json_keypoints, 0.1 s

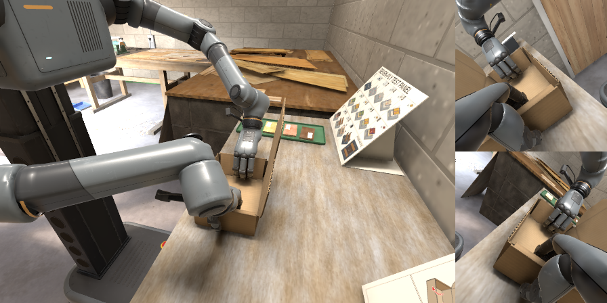R 520 -115 23, 0 0 -100, 5 100 0, 21, tips 17 29 123, 25 65 124, 6 66 124, -14 66 121. L 527 100 24, 0 0 -100, -2 100 0, 22, tips 17 -31 123, 26 -70 124, 6 -70 124, -15 -69 121. Base. Camera 633 -460 454, -22 82 -53, 96 26 0
{"right": {"points": [519.9, -114.2, 142.8, 518.8, -135.0, 22.9, 520.8, -94.4, 22.7], "thumb": [16.8, 28.8, 122.9], "index": [25.2, 65.4, 124.2], "middle": [5.6, 66.5, 124.2], "ring": [-14.3, 65.7, 121.1]}, "left": {"points": [527.1, 100.4, 144.2, 526.3, 121.4, 24.1, 527.2, 79.0, 24.2], "thumb": [17.3, -31.1, 122.9], "index": [25.6, -69.8, 124.4], "middle": [5.6, -70.2, 124.2], "ring": [-14.5, -68.6, 121.3]}, "base": [0.0, 0.0, 0.000]}

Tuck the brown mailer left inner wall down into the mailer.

{"right": {"points": [520.1, -113.8, 142.9, 519.0, -133.4, 23.0, 520.9, -95.1, 22.9], "thumb": [17.3, 29.3, 122.9], "index": [25.3, 64.8, 124.2], "middle": [5.6, 65.5, 124.3], "ring": [-14.3, 65.4, 121.0]}, "left": {"points": [527.3, 99.9, 143.2, 526.5, 117.6, 23.1, 527.2, 81.6, 23.2], "thumb": [17.3, -35.0, 122.4], "index": [25.7, -67.9, 124.2], "middle": [5.6, -69.1, 123.9], "ring": [-14.5, -66.7, 121.1]}, "base": [0.2, 0.0, 0.001]}
